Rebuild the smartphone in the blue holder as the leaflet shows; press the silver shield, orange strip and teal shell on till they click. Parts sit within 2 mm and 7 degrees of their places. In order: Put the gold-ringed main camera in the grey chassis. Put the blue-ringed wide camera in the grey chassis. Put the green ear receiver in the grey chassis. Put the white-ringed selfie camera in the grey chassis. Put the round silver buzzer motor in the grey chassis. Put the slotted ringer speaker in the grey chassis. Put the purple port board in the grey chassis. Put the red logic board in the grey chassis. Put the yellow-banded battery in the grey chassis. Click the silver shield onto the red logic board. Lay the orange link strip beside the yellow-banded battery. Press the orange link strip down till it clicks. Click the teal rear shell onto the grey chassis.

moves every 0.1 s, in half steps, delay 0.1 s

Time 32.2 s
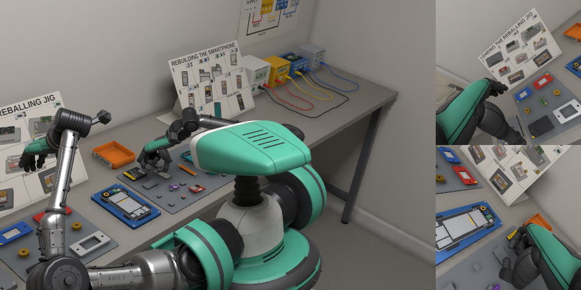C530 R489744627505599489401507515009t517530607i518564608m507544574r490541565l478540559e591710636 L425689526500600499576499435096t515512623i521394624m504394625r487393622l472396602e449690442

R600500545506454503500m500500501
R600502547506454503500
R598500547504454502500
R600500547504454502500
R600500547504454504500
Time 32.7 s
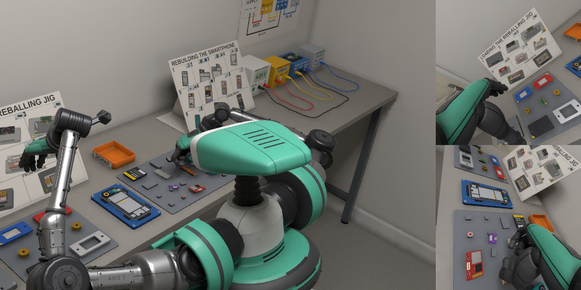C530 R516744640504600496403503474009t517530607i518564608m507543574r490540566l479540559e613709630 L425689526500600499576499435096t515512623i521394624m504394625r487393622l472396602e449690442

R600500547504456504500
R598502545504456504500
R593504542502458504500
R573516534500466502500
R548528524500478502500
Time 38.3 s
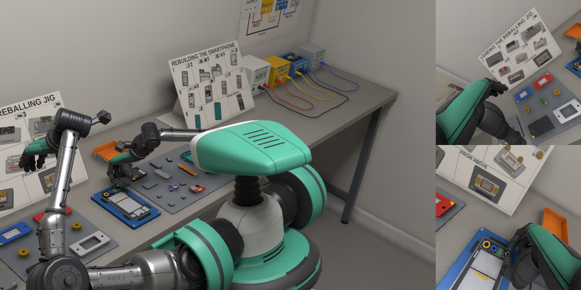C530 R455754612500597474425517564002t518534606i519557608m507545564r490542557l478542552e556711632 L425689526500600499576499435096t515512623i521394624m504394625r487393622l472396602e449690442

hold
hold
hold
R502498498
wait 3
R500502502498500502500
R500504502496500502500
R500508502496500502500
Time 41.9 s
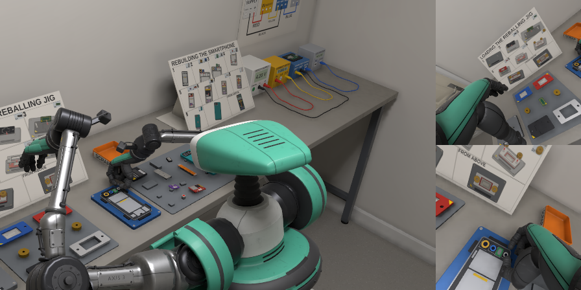C530 R455754613499596472425518564006t518532607i518562608m506544573r490540565l479540558e557711633 L425689526500600499576499435096t515512623i521394624m504394625r487393622l472396602e449690442

R532462499506500501500m500500501r500500501
R556476499508500499500t500497500i500502500
R578488499512500499500l501500501e563486516
R595496498514500499500e577488515
R601498497514500497500e583492511
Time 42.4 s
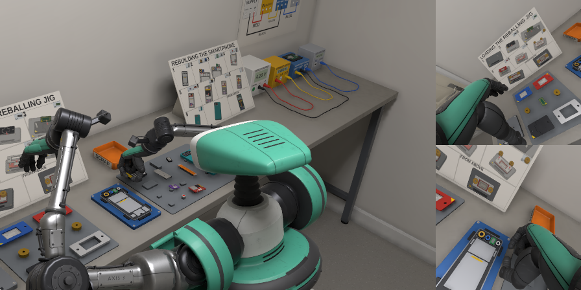C530 R468747613498598479425512565009t518530607i518564608m506544574r490540566l479539559e571708636 L425689526500600499576499435096t515512623i521394624m504394625r487393622l472396602e449690442

R603500497514498497500e584494505
R601500497514498497500
R601504497516500497500
R597504496514500497500
R589508498512498495500
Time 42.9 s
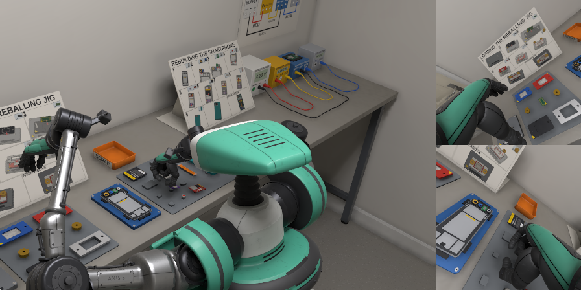C530 R495747613499600493425504566009t518530607i518564608m506544574r490540566l479539560e594707636 L425689526500600499576499435096t515512623i521394624m504394625r487393622l472396602e449690442

R564516498508498497500
R540524497506500499500
R518522500
R506516501
hold
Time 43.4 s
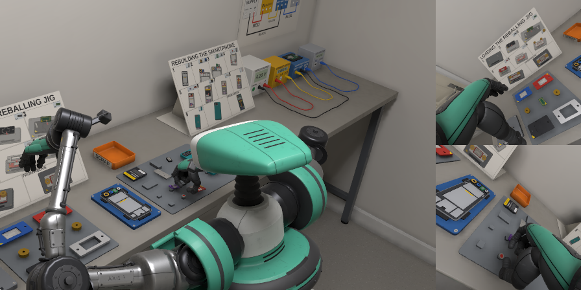C530 R508752613500600499425501566009t518530607i518564608m506544574r490540566l479539560e604709633 L425689526500600499576499435096t515512623i521394624m504394625r487393622l472396602e449690442

hold
hold
R498502500500498500500
R498504500
R500510500
R502518500
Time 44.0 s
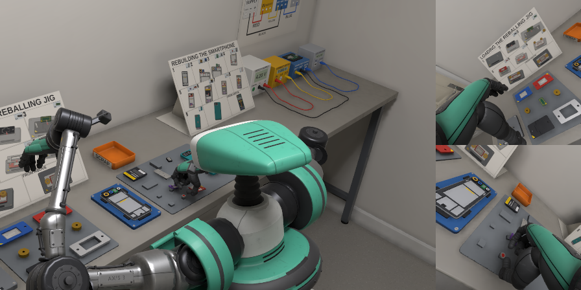C530 R507754613501600499424501565009t518530607i518564608m506544574r490540566l479539560e604709633 L425689526500600499576499435096t515512623i521394624m504394625r487393622l472396602e449690442

R502522500
R500520500t500503500i500497500
R500512500t500505500i501495500
R500506500i501494500
Ri501494500
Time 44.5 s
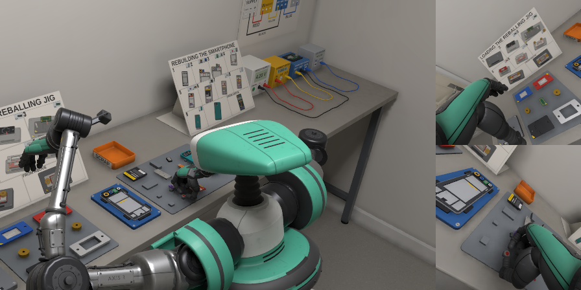C530 R507758613501600499424501565004t518533607i518561608m506544574r490540566l479539560e604710633 L425689526500600499576499435096t515512623i521394624m504394625r487393622l472396602e449690442

Rt500502500i500494500
R500500500t500500499i500494500
Rt500499498i500498498r500500499l500500499
Rt501502498i501497497m500500497r500500497l500500497
Rt501503498
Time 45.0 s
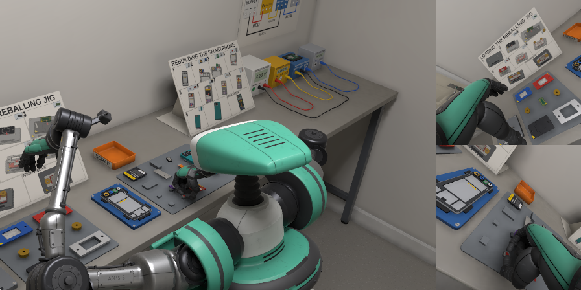C530 R507758613501600499424501565002t517533606i519556608m506543574r490540566l479539559e604710633 L425689526500600499576499435096t515512623i521394624m504394625r487393622l472396602e449690442

Rt500504499i500497499m500500497r500500497
R500490500t500503499m500500497r500500497l501501498
R498480498m500500497l501501498
R494460495t500502499m500500497r500501498l500501498
R487448489498500500500e479480508
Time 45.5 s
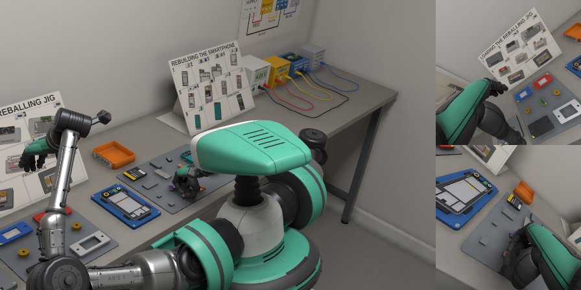C530 R507755613501600499424501565001t518534607i518556608m506544569r490540562l479540555e603709634 L425689526500600499576499435096t515512623i521394624m504394625r487393622l472396602e449690442

R464458471492500499500r500501499e445478513
R442478451488500499500
R425490439486500501500
R418498433484500501500
R414500430484502501500
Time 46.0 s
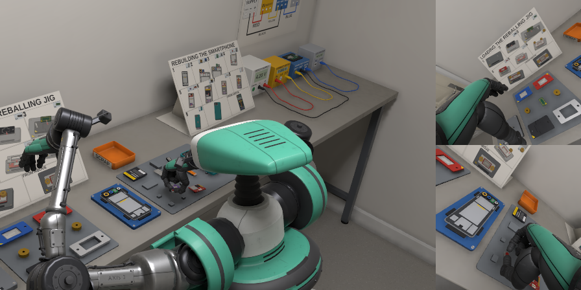C530 R494748601501600490424507565001t518534607i518556608m506544568r490541561l478540555e581707637 L425689526500600499576499435096t515512623i521394624m504394625r487393622l472396602e449690442

R416500428482502502500t500503498e394502491
R422502431484502503500i501496498r500500499e405500484
R429506440486500503500m500500499l501500499e418504479
R449518457490500501500t500504498m500501498r500501498
R472530477494500501500r500501498l500501498
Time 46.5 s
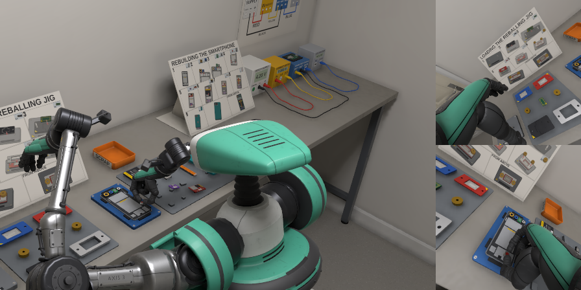C530 R472750582501597476425516564001t518534607i519556608m506544567r490541560l479540554e557708632 L425689526500600499576499435096t515512623i521394624m504394625r487393622l472396602e449690442

R489526491t500503498
R498516498t500502499i500497499
R500508502m500499501r500500501l501499501
Ri500497498l501499502
Rm500499502r500499502
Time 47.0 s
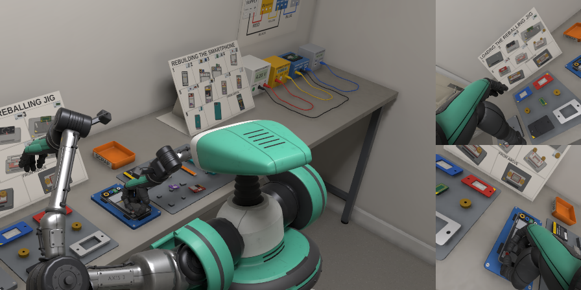C530 R470754581500597475425516564001t518534607i518556609m506544566r490542559l479540554e556710632 L425689526500600499576499435096t515512623i521394624m504394625r487393622l472396602e449690442

hold
hold
R502500500500502502500
R502502500502502504500
R502508500
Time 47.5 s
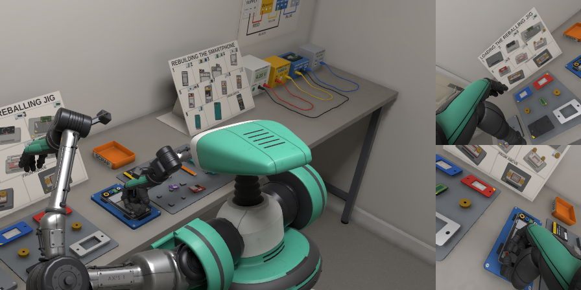C530 R471754582498597475425515564001t518534607i518556608m506543568r490541560l479540554e556711632 L425689526500600499576499435096t515512623i521394624m504394625r487393622l472396602e449690442

R502512500500500502500
R500512500500500502500
R500508502
hold
R502500504
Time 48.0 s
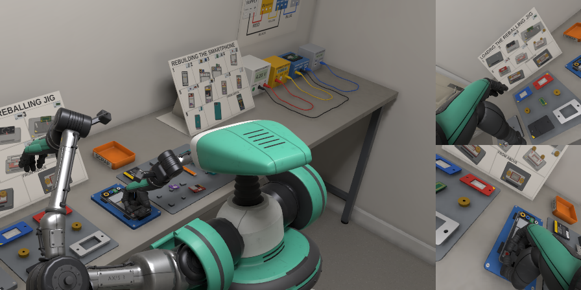C530 R471757582497597475425514564001t518534607i518556608m506543568r490541560l479540554e557712632 L425689526500600499576499435096t515512623i521394624m504394625r487393622l472396602e449690442

R500500504
R500500504
hold
R500500500
Rt500501500i500499500
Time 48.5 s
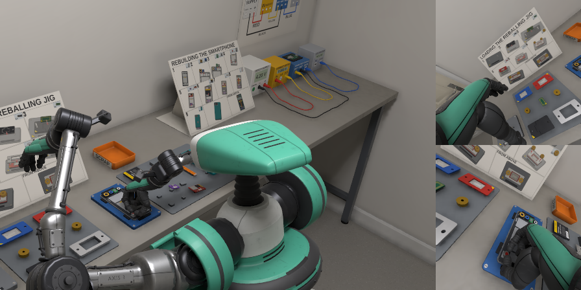C530 R471757583497597475425514564001t518534607i519556608m506543568r490541560l479540554e557712632 L425689526500600499576499435096t515512623i521394624m504394625r487393622l472396602e449690442

Rt500499500i500501500
Rt500498500i500502500
Rt500497500i500503500
Ri499505500m500500502r500500502l500500502
Rt500499500m500500504r500499503l500499503
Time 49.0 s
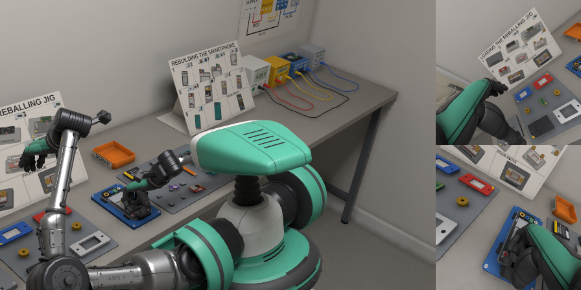C530 R471757582497597475425514565005t518531607i518559608m506543568r490541561l479540555e557712632 L425689526500600499576499435096t515512623i521394624m504394625r487393622l472396602e449690442

Rt500501500m500500502r500499504l500498503
Rm500500502l500499503
Rm500500502r500500502
Rr500500502
Rm500500502
Rm500500502
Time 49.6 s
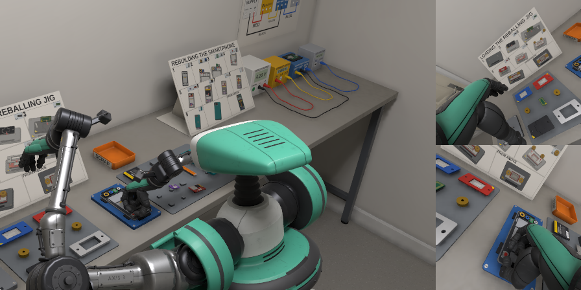C530 R471757582497597475425514564006t518532607i518562608m506543573r490540566l478539559e557712632 L425689526500600499576499435096t515512623i521394624m504394625r487393622l472396602e449690442

R502498500
R502490500
R502480500
R502462504
R505450514502502500500
R510458541504506498500e523474508
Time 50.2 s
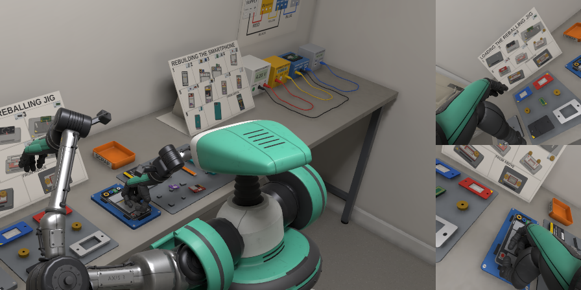C530 R471748585497597476426513565006t518532607i518562608m506543574r490540566l478539559e558709633 L425689526500600499576499435096t515512623i521394624m504394625r487393622l472396602e449690442

R518476568504508498500t500497500i500503500e545482514
R524490588506510499500t499492500i499508500e557492515
R527496601508512499500e561498513
R527498605510512497500e561498511
R529500605510512497500e556500507
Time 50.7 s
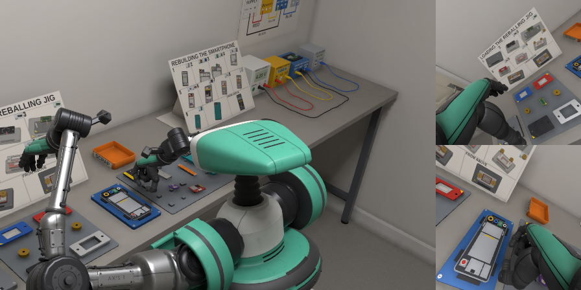C530 R478747610496599483433510573017t517524607i517570608m506543574r490540566l478539559e572707636 L425689526500600499576499435096t515512623i521394624m504394625r487393622l472396602e449690442

R527500603508512497500e552500505
R527500603508512497500e546500502
R527498605508512497500e544500502
R529498605510512497500e536500499
R527498605510512497500e530500499
